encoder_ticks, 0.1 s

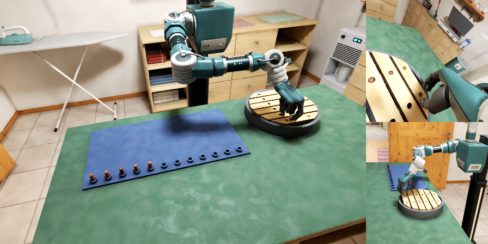R joints 78 10 -85 91 44 -71 59, 570 165 89, 6 0 -100, 90 43 5, 24, tips 14 27 125, 24 66 126, 6 66 125, -10 41 62, -22 40 57. Torso joints 657. Base. Camera 1127 -379 586, -78 17 -61, 24 97 -4
2933,2161,1082,3078,2545,1237,2716,24,14,27,125,24,66,126,6,66,125,-10,41,62,-22,40,57,657,0,0,2048

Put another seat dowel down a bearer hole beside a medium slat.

2945,2219,1105,3129,2562,1208,2718,29,15,25,125,24,68,125,6,68,126,-10,41,64,-21,39,60,657,0,0,2048
